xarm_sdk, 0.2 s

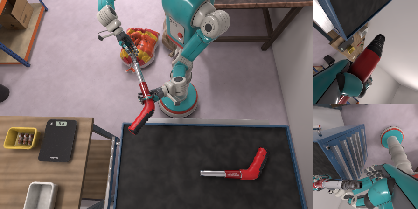R 328 -20 1100, 18 98 -3, -21 1 -98, 52, tips 10 0 82, 14 61 83, 3 62 83, -8 62 80, -19 63 71. L 428 169 1117, 64 -16 75, -70 28 66, 0, tips 10 -29 78, 11 -36 79, 3 -35 79, -8 -38 80, -20 -39 71. Camera 516 388 1685, -18 -28 -94, -73 68 -6
right.set_servo_cartesian([327.8, -20.4, 1099.5, -91.9, 11.9, -11.0])
right.set_gripper_position(694)
right.move_thumb(10.2, 0.1, 81.9)
right.move_index(14.0, 61.5, 82.8)
right.move_middle(2.8, 62.0, 82.8)
right.move_ring(-8.1, 62.3, 80.1)
right.move_little(-18.5, 62.9, 70.6)
left.set_servo_cartesian([428.0, 169.0, 1116.6, 41.1, 3.9, 71.4])
left.set_gripper_position(0)
left.move_thumb(9.5, -28.6, 77.8)
left.move_index(11.3, -36.4, 79.1)
left.move_middle(2.5, -34.5, 78.8)
left.move_ring(-8.5, -38.5, 79.9)
left.move_little(-19.8, -38.8, 71.2)

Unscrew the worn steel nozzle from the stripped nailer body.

right.set_servo_cartesian([326.8, -22.7, 1099.2, -90.2, 29.0, -19.5])
right.set_gripper_position(689)
right.move_thumb(10.3, 0.0, 81.8)
right.move_index(14.0, 61.3, 83.1)
right.move_middle(2.8, 62.4, 82.8)
right.move_ring(-8.2, 63.1, 80.0)
right.move_little(-18.4, 63.5, 70.8)
left.set_servo_cartesian([428.2, 169.2, 1117.3, 41.0, 4.1, 71.4])
left.move_thumb(11.3, -48.4, 66.1)
left.move_index(13.2, -24.7, 74.4)
left.move_little(-19.3, -36.1, 70.6)
